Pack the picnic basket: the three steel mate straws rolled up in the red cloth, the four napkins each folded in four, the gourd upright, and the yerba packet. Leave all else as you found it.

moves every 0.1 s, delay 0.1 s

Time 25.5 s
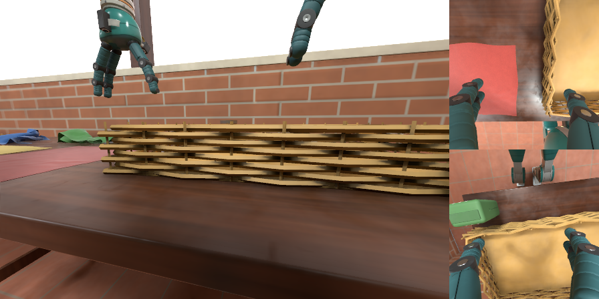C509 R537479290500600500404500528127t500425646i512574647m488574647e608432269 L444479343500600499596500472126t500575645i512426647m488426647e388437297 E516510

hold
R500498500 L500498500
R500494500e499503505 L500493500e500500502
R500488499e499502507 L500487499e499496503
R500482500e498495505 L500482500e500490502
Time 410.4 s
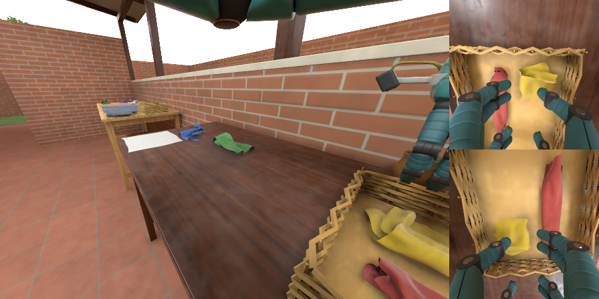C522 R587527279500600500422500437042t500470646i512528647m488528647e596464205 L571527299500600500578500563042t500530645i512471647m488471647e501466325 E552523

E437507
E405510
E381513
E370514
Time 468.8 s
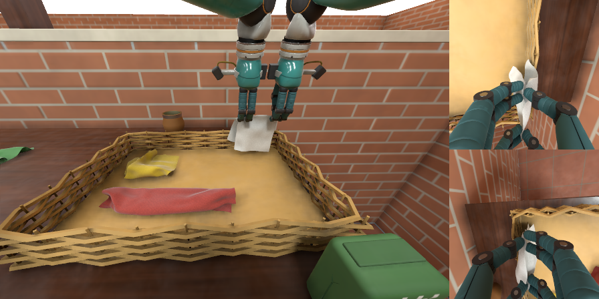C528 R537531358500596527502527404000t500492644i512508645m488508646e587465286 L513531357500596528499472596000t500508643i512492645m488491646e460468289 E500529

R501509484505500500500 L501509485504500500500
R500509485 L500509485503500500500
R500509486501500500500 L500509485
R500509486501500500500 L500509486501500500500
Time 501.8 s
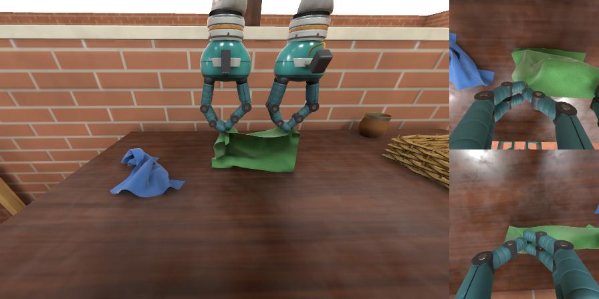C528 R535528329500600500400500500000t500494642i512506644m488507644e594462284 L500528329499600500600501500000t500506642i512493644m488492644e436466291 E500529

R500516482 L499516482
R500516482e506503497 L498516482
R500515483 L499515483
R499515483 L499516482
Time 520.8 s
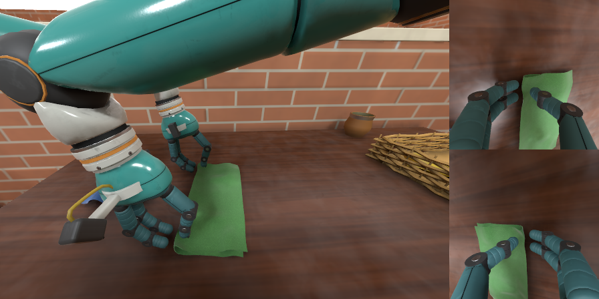C528 R479558289527596499404527502020t500481645i512518646m488518647e535480286 L480558339527596499596473497020t500519646i512482647m488482647e415487285 E500529

R494498500500500507500t500496500i500504500m500504500 L494498500500500507500m500496500
R495498500500500505500m500503500 L495498500500500505500t500503500i500497500m500497500
R496498500500500503500t500498500m500502500 L496499500500500503500i500498500m500498500
R497499500500500502500 L497500500500500502500
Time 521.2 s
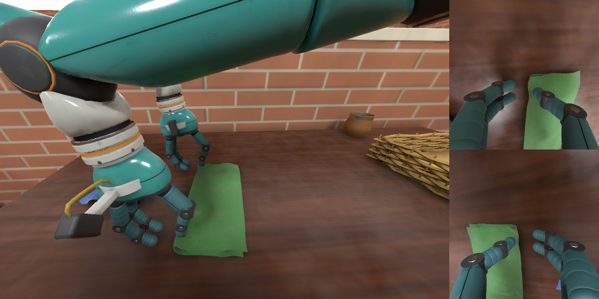C528 R476558289519598499402519502029t500477645i512522646m488522647e538480287 L477558338519598499598481497029t500523646i512478647m488478647e416485286 E500529

hold
hold
R500492500500498502500t500499500i500501500m500501500 L500491500500498503500t500501500i500499500m500499500
R500483500500497505500t500498500i500503500m500502500 L500482500500496506500t500502500i500498500m500498500
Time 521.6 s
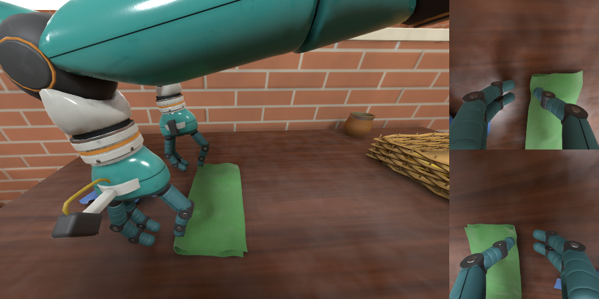C528 R476557289517599499401517502030t500476645i512522646m488523647e538480287 L477557338517599499599483497030t500524646i512477647m488477647e417484286 E500529

R502478500500494508500 L500478500500493508500i500498500m500498500
R503480499499490509500 L500480499500490509500
R504485500499487506500 L500485499499487506500
R505491501499485502500t500499500m500501500 L500491498499485502500t500501500i500499500m500499500
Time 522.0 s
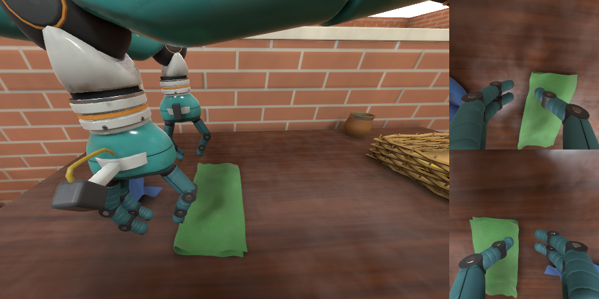C528 R476548289505600500401505490034t500474645i512525646m488525647e546477290 L476548339505600501599495510034t500526646i512475647m488475647e419478288 E500529

R507494501500483501500 L500494497499483501500
R511495501500483501500 L500494497499483501500
R514496502499484500500 L501496495500484501500
R515497503499484500500e515493501 L501497494500483501500
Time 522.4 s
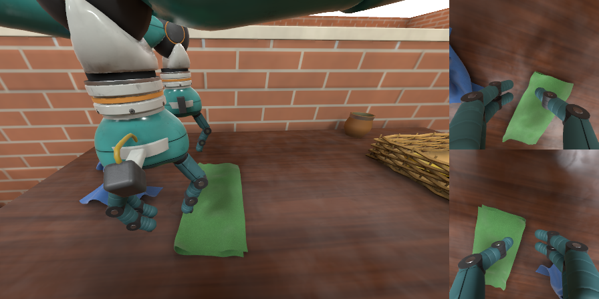C528 R480546290503600501406504465035t500473645i512525646m488525647e551475291 L477546337503600501594497535035t500527646i512475647m488475647e420476288 E500529

R516497503499483501500 L501497494499483500500
R517497502500483501500 L501497494499484500500
R519499503500484500500 L501499493499484501500
R519499504499484500500t500499500i500501500m500501500 L501498493499483501500t500501500i500499500m500499500
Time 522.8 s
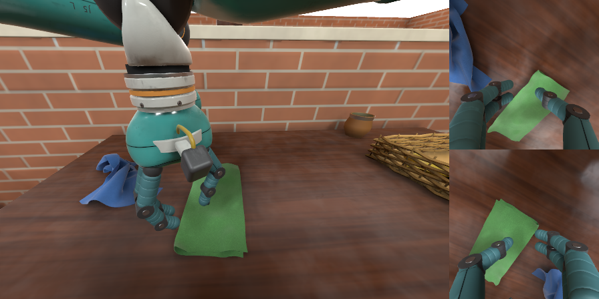C528 R488545291502600501418502443035t500473645i512525646m488525647e559472291 L477545334502600501582498557035t500527646i512475647m488475647e418475288 E500529

R518499504499483501500 L501498492499483501500
R516499504499483501500 L501499492500484501500
R515499505500484500500 L501499492500484501500
R514499505500484500500 L501500492499483500500
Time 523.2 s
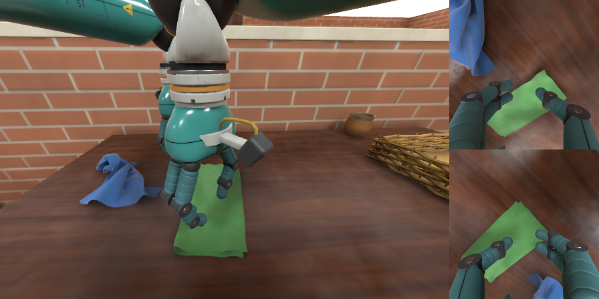C528 R495544293501600500435501424037t500472646i512526646m488526647e568472291 L477544331500600501565499576037t500528646i512474647m488474647e417475287 E500529

R514500506500483500500 L502500492499483500500
R515500508500483500500 L502501491499483500500
R515500510499483500500 L502500490499483500500
R514501513499484500500 L502501488499484500500
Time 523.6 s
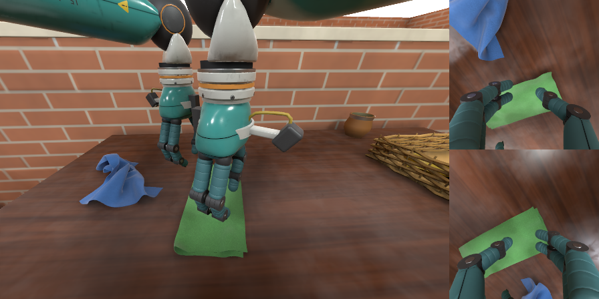C528 R502544296500600501457501410037t500472646i512526646m488526647e574471290 L478544327500600499543500590037t500528646i512474647m488474647e416475287 E500529

R511501515500484500500 L503501487499484501500
R509501518500483500500 L504501486499483501500
R506502523500483500500e501497500 L505502482499484500500
R503504526500485500500 L506504480499485500500
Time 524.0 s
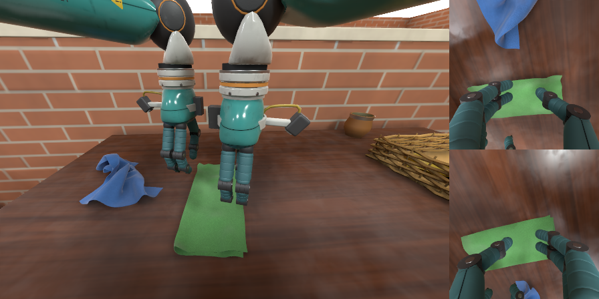C528 R506545303500600500481500402037t500472646i512526646m488526647e578470289 L480544321499600498518502598037t500528646i512474647m488474647e415475287 E500529

R500504524500488500500 L506505482500488500500
R499504519501492500500 L505505485500492500500
R499503511501496500500 L502503492499496500500
hold
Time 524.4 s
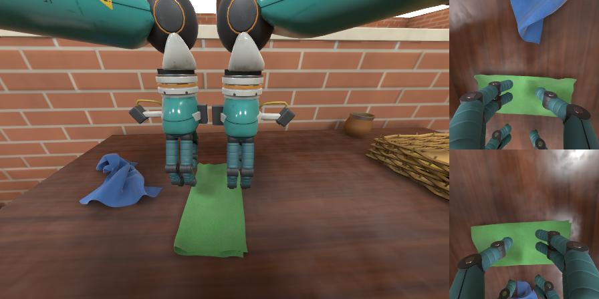C528 R507546312500600500497500400037t500472646i512526646m488526647e576471289 L482546314500600498503502600037t500528646i512474647m488474647e414477286 E500529

hold
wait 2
R500504500 L501504500
R500509501 L501509500
R501514501 L501515501
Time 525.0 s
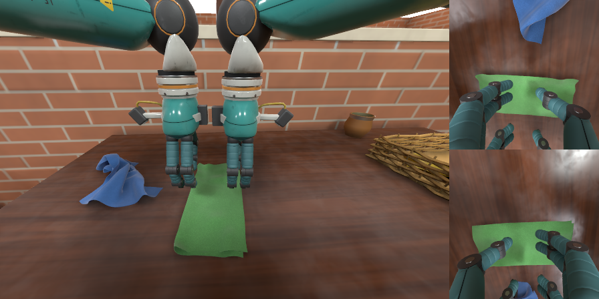C528 R507547313500600500498500400037t500472646i512526646m488526647e576471289 L482547313500600497503503600037t500528646i512474647m488474647e415477286 E500529

R501517501 L501518502501500499500
R500520501 L501520501
R500520501 L501520501
R500515501 L501516501
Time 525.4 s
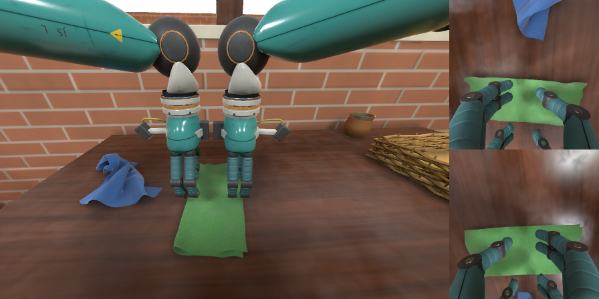C528 R507554313500600500498500400037t500472646i512526646m488526647e575476289 L483554314500600498503502600037t500528646i512474647m488474647e415482286 E500529

R501511501 L501511500
L500505500
R500502500
hold
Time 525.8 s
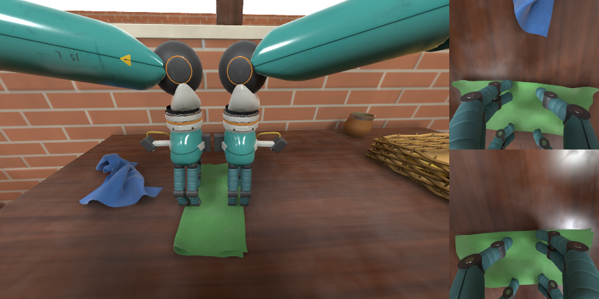C528 R507559314500600500498500400037t500472646i512526646m488526647e574479289 L483560314500600498503502600037t500528646i512474647m488474647e416484285 E500529

hold
hold
R500501500 L500502500
R500503500 L500504500
R500505500 L500504500
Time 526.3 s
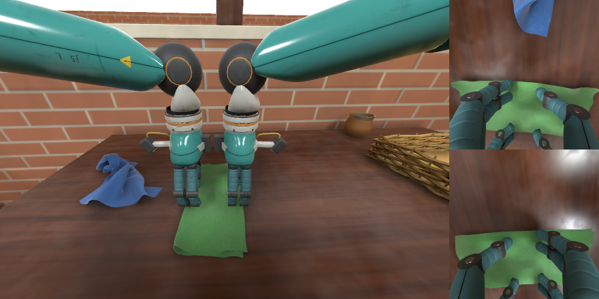C528 R507560314500600500498500400037t500472646i512526646m488526647e574479289 L483560314500600498503502600037t500528646i512474647m488474647e416485285 E500529

R500505500 L500504500
R500504499 L500504500
R500505499 L500505499
R500505500
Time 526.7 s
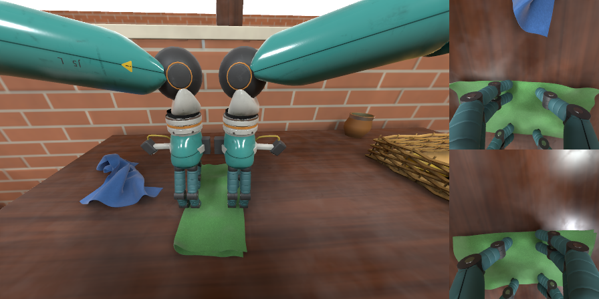C528 R507561314500600500498500400037t500472645i512526646m488526646e574480289 L483561314501600499503501600037t500527645i512474647m488474647e416485286 E500529

Ri500501501
L500505500
hold
Rt500503500i500499501m500499501
R500504500499500500500t500505499i500497500m500497500 L500504500t500495499i500504499m500504499
R500503500t500510498i500493499m500493499 L500504500499500500500t500490497i500508498m500508498
Rt500513496i500490497m500490497 L500503500t500487496i500510497m500510497
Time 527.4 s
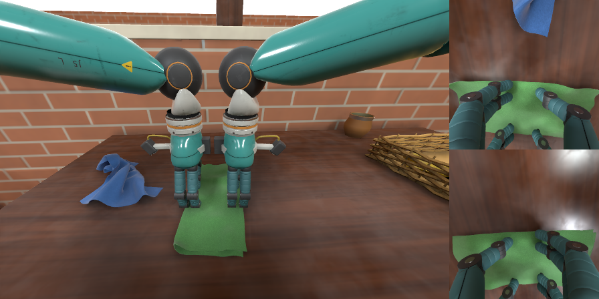C528 R507561314500600499498499400034t500474645i512525646m488525646e574480289 L483561314501600499503501600036t500527645i512474646m488474646e416485286 E500529

R501502501499500499500t500511497i500491498m500491498 L500502499498500500500t500490497i500508498m500509498
Rt500508498i500493499m500492499 Lt500493499i500506499m500506499
R500501500499500500500t500505499i500495499m500494499 L500501500t500495500i500505500m500505500
R500502500t500505499i500495499m500495499 L500502500499500500500t500496500i500505500m500504500
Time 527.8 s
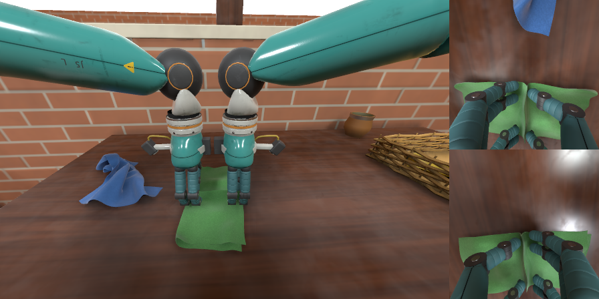C528 R507561314500600498498498400012t500487642i512515644m488515644e573480289 L483562314501600497503503600013t500514641i512484644m488484644e417486285 E500529

R500503500i500495500m500496500 L500503500t500496500i500505500m500505500
R500503500499500500500t500503500i500496500m500496500 L500504500t500496499i500505499m500505499
Rt500503500i500497500 L500504500499500500500t500496499m500505499
R500504501499500500500t500503500i500497500m500496500 Lt500496499i500504499m500505499
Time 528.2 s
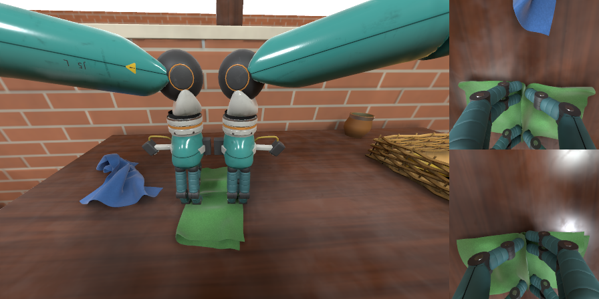C528 R507562314500600497498497400002t500492641i512510643m488510644e573481289 L483562314501600496503504600004t500510642i512489644m488488644e417486286 E500529

Rt500504500i500497500 L499505500499500501500
R501505500499500500500i500496500m500497500 L499504500499500501500t500496500i500503500m500505500
R501505500t500504499i500495499m500496499 L499504500498500500500
R501504500499500500500t500504499 Lt500496499i500503499m500505499
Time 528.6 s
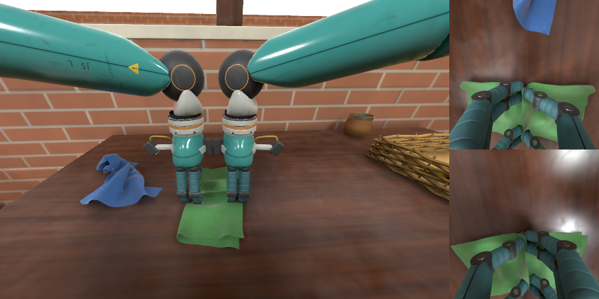C528 R507562314500600496498496400000t500493642i512509644m488508644e573481289 L483562314500600495503505600001t500508642i512491644m488489644e418486286 E500529

Rm500496499 L499505500t500495499i500505499m500506499
R501504500499500500500t500505499i500495499 Lt500495498
Rm500496499 L499504500
R501503500i500494499m500495499 L499504500t500494498m500507498
